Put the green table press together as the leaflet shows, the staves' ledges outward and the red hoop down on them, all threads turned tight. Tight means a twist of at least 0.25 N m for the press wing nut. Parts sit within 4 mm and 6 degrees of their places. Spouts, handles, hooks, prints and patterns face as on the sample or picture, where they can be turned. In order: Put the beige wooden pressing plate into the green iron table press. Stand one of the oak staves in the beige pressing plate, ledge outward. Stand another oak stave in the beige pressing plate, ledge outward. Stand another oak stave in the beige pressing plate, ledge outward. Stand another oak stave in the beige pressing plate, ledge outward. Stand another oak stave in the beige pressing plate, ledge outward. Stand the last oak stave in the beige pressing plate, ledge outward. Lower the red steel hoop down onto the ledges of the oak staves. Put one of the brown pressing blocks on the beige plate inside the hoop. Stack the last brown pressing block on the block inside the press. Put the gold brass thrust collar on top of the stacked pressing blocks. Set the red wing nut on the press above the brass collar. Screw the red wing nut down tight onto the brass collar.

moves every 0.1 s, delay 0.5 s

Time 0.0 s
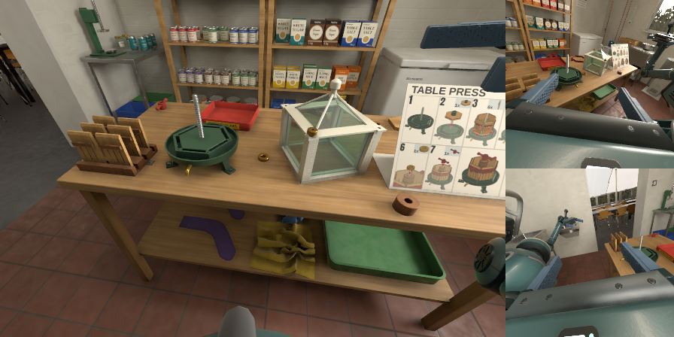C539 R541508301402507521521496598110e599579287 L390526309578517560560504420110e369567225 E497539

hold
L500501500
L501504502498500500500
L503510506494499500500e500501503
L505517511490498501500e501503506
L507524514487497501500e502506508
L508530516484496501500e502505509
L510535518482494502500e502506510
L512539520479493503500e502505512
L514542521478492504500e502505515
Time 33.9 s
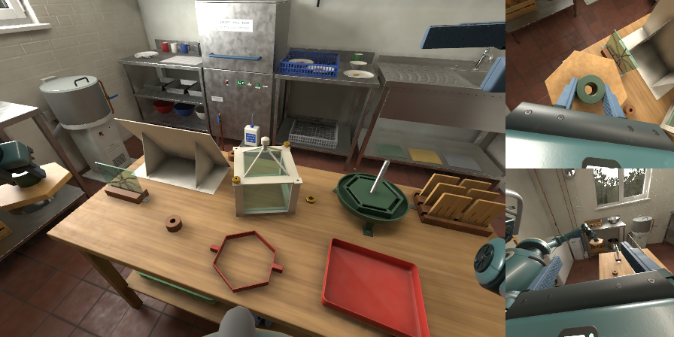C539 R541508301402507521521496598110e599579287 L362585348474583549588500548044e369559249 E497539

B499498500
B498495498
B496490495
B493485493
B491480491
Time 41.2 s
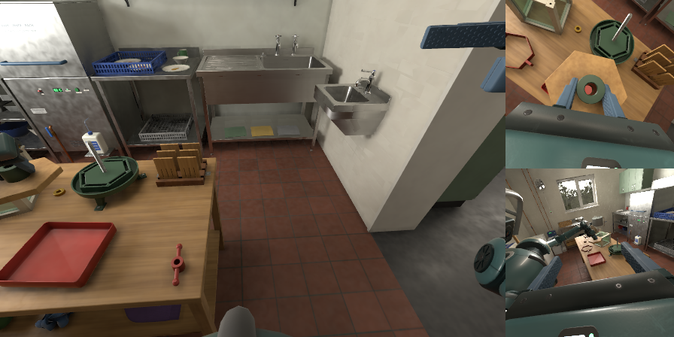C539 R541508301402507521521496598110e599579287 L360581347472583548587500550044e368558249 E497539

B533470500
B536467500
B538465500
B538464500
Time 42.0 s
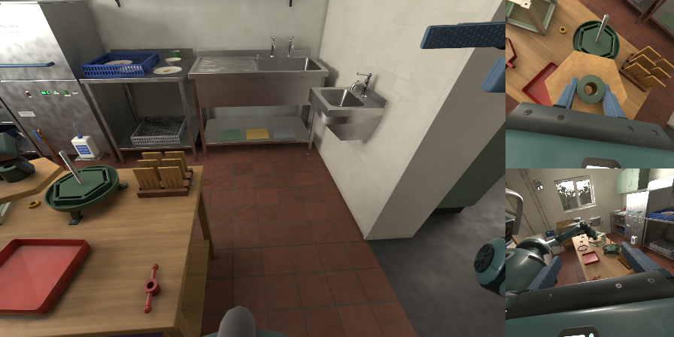C539 R541508301403507521521496598110e598579285 L360581347472583549587500549044e367558247 E497539

B518483501
B512490500
B505496500
B505498504
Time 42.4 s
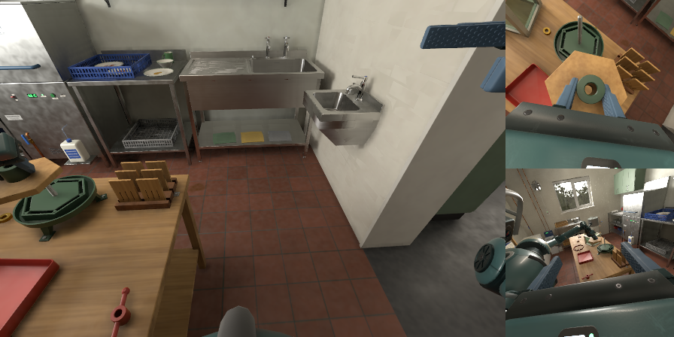C539 R541508301402507521521496598110e598579285 L360581347472583548587500550044e367558247 E497539

B512496510
B523493517
B533490524
B541488531
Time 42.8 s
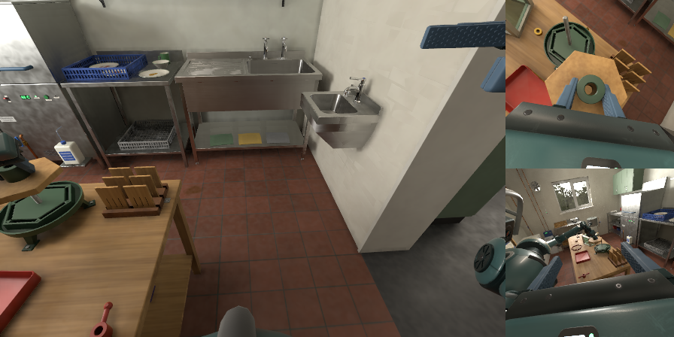C539 R541509301402507521521496598110e599579287 L360581347472583548587501550044e368558249 E497539

B548486537
B554485541
B559484545
B564483549
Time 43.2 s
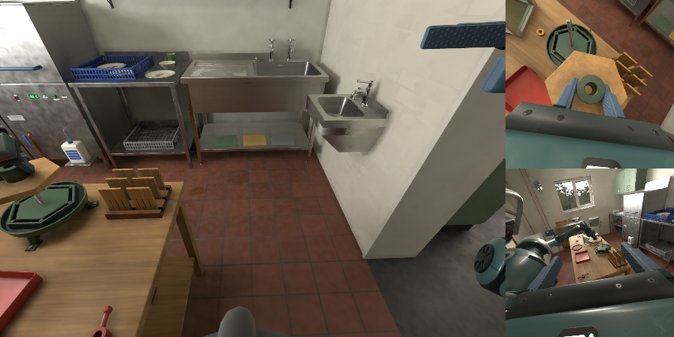C539 R541508301403507521521496598110e599579285 L360581347472583549587500549044e368558249 E497539

B567482551
B568482552
B569481553
B568482553
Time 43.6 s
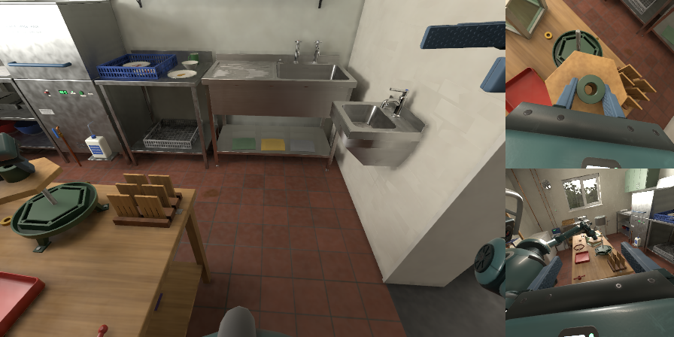C539 R541508301402507521521496598110e599579283 L360581347472583549587500549044e368558248 E497539

B566482551
B563483548
L500498499 B558484544
B553486540
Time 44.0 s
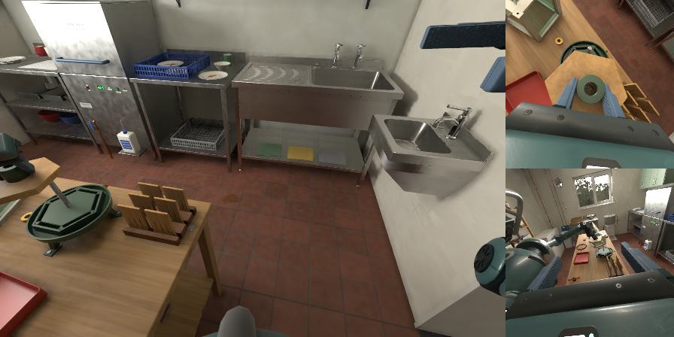C539 R541508301402507521521496598110e599579281 L360581347472583549587500549044e368558248 E497539

B545487535
B538489530
B529491523
B521494516
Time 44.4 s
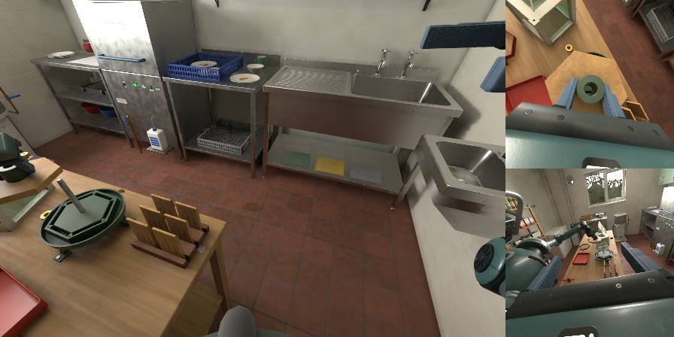C539 R541508301402507521521496598110e599579282 L360581347472583549587500549044e368558248 E497539

B511497509
hold
hold
hold
